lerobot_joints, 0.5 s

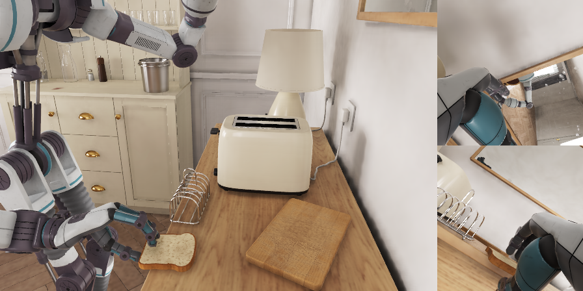R joints 5 75 -62 123 -82 -68 131, 419 -338 13, 80 5 -60, 59 5 80, 46, tips 22 25 153, 30 91 154, 6 91 154. L joints 62 47 -8 122 64 -69 119, 657 213 687, 39 -92 2, -88 -37 29, 119, tips 21 14 152, 30 -130 154, 6 -130 154. Torso joints 552. Camera 662 -878 484, -13 91 -38, 99 14 0
{"right_j1.pos": 4.7, "right_j2.pos": 75.1, "right_j3.pos": -61.7, "right_j4.pos": 122.7, "right_j5.pos": -81.9, "right_j6.pos": -67.6, "right_j7.pos": 131.2, "right_grip.pos": 39, "right_thumb_x.pos": 21.6, "right_thumb_y.pos": 24.7, "right_thumb_z.pos": 153.3, "right_index_x.pos": 29.6, "right_index_y.pos": 90.9, "right_index_z.pos": 154.4, "right_middle_x.pos": 6.0, "right_middle_y.pos": 91.4, "right_middle_z.pos": 154.5, "left_j1.pos": 62.4, "left_j2.pos": 46.7, "left_j3.pos": -7.8, "left_j4.pos": 122.2, "left_j5.pos": 64.2, "left_j6.pos": -68.8, "left_j7.pos": 119.4, "left_grip.pos": 100, "left_thumb_x.pos": 21.4, "left_thumb_y.pos": 13.5, "left_thumb_z.pos": 151.9, "left_index_x.pos": 29.9, "left_index_y.pos": -129.6, "left_index_z.pos": 153.6, "left_middle_x.pos": 5.8, "left_middle_y.pos": -130.1, "left_middle_z.pos": 154.5, "t1.pos": 551.8}

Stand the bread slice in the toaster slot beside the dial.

{"right_j1.pos": 4.7, "right_j2.pos": 65.0, "right_j3.pos": -60.8, "right_j4.pos": 111.9, "right_j5.pos": -96.1, "right_j6.pos": -79.6, "right_j7.pos": 135.7, "right_grip.pos": 39, "right_thumb_x.pos": 21.6, "right_thumb_y.pos": 24.9, "right_thumb_z.pos": 153.3, "right_index_x.pos": 29.6, "right_index_y.pos": 90.8, "right_index_z.pos": 154.4, "right_middle_x.pos": 6.0, "right_middle_y.pos": 91.4, "right_middle_z.pos": 154.5, "left_j1.pos": 62.4, "left_j2.pos": 46.7, "left_j3.pos": -7.8, "left_j4.pos": 122.3, "left_j5.pos": 64.2, "left_j6.pos": -68.7, "left_j7.pos": 119.4, "left_grip.pos": 100, "left_thumb_x.pos": 21.3, "left_thumb_y.pos": 13.5, "left_thumb_z.pos": 151.9, "left_index_x.pos": 29.9, "left_index_y.pos": -129.5, "left_index_z.pos": 153.6, "left_middle_x.pos": 5.8, "left_middle_y.pos": -130.1, "left_middle_z.pos": 154.5, "t1.pos": 552.0}
